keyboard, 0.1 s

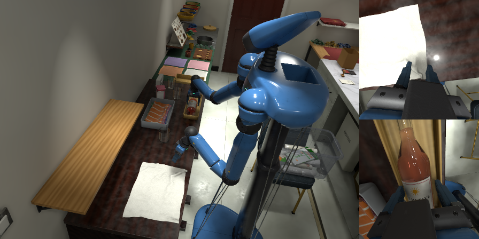R 198 1180 1937, 0 100 0, 99 0 -16, 82. L 65 1140 1221, -30 95 6, 48 10 87, 40. Base. Camera 1247, 4 57 82, 100 -7 0

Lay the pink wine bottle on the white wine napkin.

R> f3
